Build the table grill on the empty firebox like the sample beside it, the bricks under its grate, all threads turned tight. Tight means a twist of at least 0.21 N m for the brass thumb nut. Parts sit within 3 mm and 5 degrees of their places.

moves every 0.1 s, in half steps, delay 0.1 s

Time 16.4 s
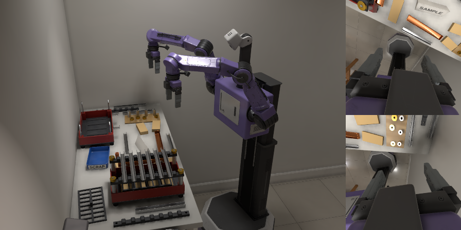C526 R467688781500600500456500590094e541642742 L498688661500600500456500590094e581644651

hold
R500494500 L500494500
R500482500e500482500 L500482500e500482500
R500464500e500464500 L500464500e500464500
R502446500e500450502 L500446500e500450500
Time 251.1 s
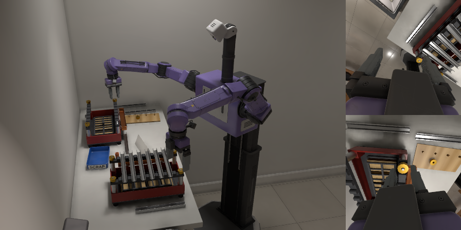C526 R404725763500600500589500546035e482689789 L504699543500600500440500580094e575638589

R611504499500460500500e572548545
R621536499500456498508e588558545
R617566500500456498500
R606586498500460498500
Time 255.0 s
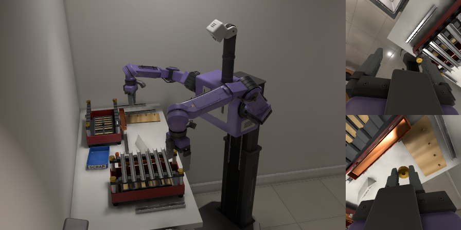C526 R433729742501600500523499597027e492699795 L504699543500600500440500580094e575638589

R463482365498418502500
R463482365498418500500
R463482365498418502500
R463484367498422500500
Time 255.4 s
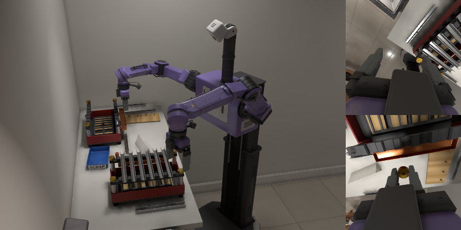C526 R426725717501600501472499596027e475683783 L504699544500600500440500580094e575638589

R465484375498426502500
R473488400496440501500
R480490429497456503500
R487494462498476500500
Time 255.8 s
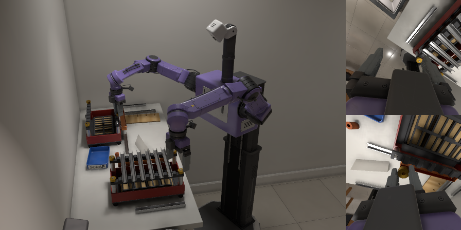C526 R420723694501600501432500573027e465671765 L504699543500600500440500580094e575638589

hold
hold
hold
hold
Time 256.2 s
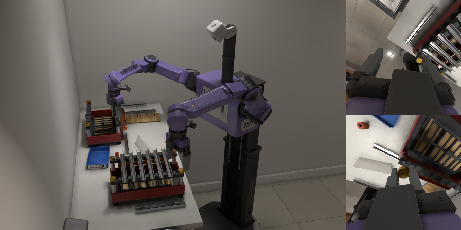C526 R418722690501600500424500565027e463670760 L504699543500600500440500580094e575638589

hold
R500512500
R500522500
R500528500
R500524500498500502500
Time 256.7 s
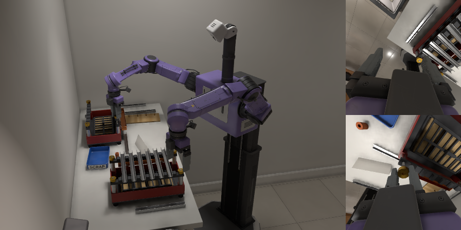C526 R418724690501600501425500566027e463670761 L504699543500600500440500580094e575638589

R500528500
R500532500
R500526502
hold
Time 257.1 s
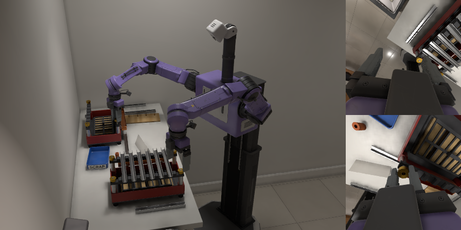C526 R418729690500600500424500566027e463672761 L504699543500600500440500580094e575638589

hold
hold
R500500500500500500510
R500500500500500500508
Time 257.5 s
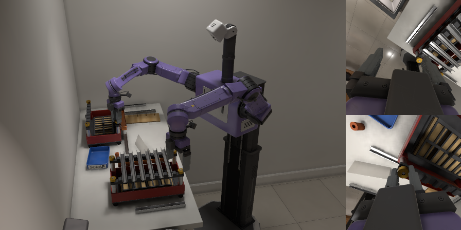C526 R418731690500600500425500566027e463672761 L504699543500600500440500580094e575638589

hold
hold
hold
hold
R500500500500498500504
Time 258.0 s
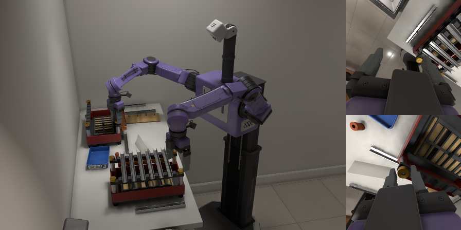C526 R418731690500600500425500566035e463672761 L504699543500600500440500580094e575638589

R500498500500490500500
R500498500500454500500e498510502
R500498500500414500500
R500502502500386500500
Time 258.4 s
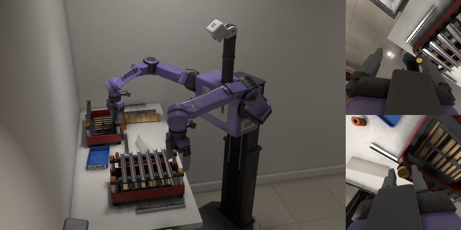C526 R418731689500600500415500552039e462673761 L504699543500600500440500580094e575638589

R500500500500378500500e496518499
R500500500500378500500
R500500500500376500500
R500500500500376500500
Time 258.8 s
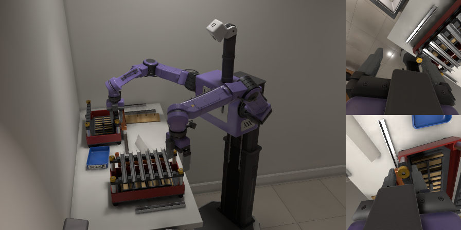C526 R418731690500600500402500479039e462676762 L504699543500600500440500580094e575638589

R500500500500384500500
R500500500500420502500
R500500500
Re501508504
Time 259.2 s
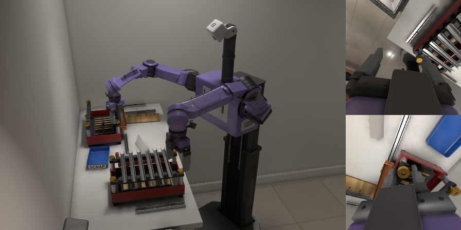C526 R418731690500600500433500425039e462677762 L504699543500600500440500580094e575638589

hold
hold
hold
hold
R500500500500500500461
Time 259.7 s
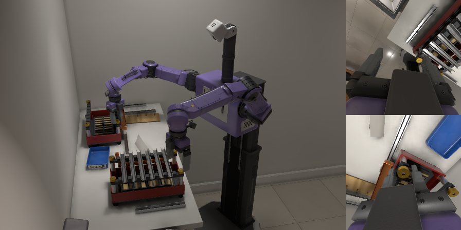C526 R418731690499600500434500425039e462678762 L504699543500600500440500580094e575638589

hold
hold
hold
R500500500500502500500
R500500500500516500500
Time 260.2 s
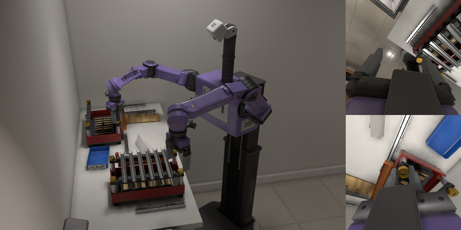C526 R418731690499600500434500425027e462678762 L504699543500600500440500580094e575638589

R500500500500536500500
R500500500500574500500
R500500500500606498500
R500500500500630498500e502488500
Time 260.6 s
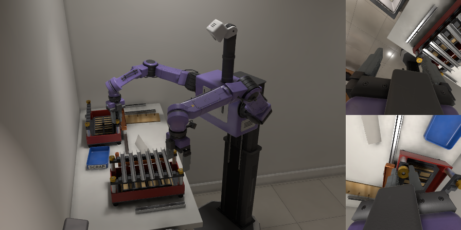C526 R418731690499600500415500447027e462677762 L504699543500600500440500580094e575638589

R500500500500636500500
R500500500500638500500
R500500500500638500500e501484496
R500500500500638500500
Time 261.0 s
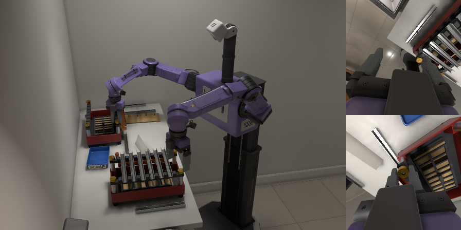C526 R418731690500600500404500529027e462675762 L504699543500600500440500580094e575638589

R500500500500638498500
R500500500500638498500e501484494
R500500500500638500500
R500500500500638500500
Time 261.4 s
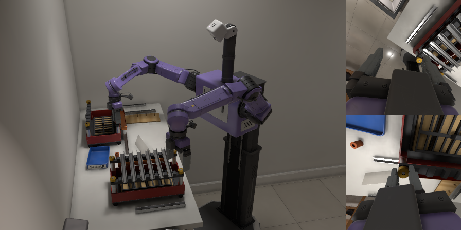C526 R418731690500600500461500592027e463671761 L504699543500600500440500580094e575638589

R500500500500638500500e503482495
R500500500500638500500
R500500500500638500500
R500500500500638500500e505478493
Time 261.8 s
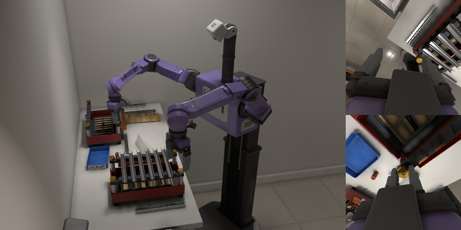C526 R418731689500600500545500589027e463668760 L504699543500600500440500580094e575638589

R500500500500634500500
R500500500500614500500
R500500500500590500500
R502502500500574500500e512452479
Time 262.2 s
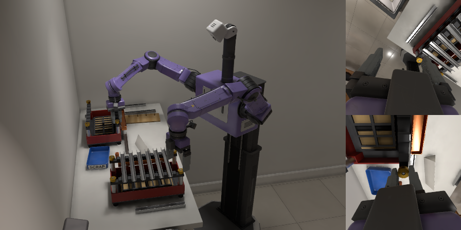C526 R418731689500600500595500531027e464663759 L504699543500600500440500580094e575638589

R503502497502570498500e529406446
R505504497502578498500e553362400
R504502499502592498500e572354356
R504502501502600500500e582378329
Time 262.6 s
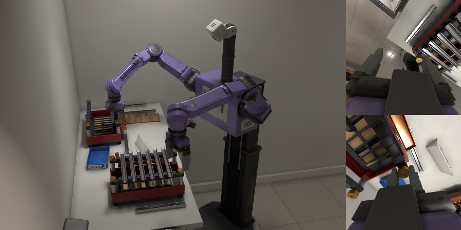C526 R418731689501600500599499484027e469649750 L503699544500600500440500580094e574638589

R504500501502604502500e585420314
R502500502502602502500e582462305
R500498500502580502500e568492339
R500496500502544502500
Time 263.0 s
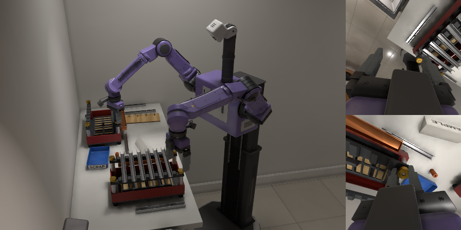C526 R418731690501600499569499428025e483632719 L504699543500600500440500580094e575638589

hold
hold
hold
R500496500500496502510
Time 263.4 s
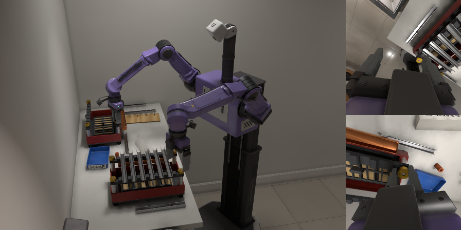C526 R418731690500600500560499420025e487633708 L504699543500600500440500580094e575638589

R500496500500484502509e506500488
R502498500502464500500
R502502500502426500500e497500505
R500502500500390500500
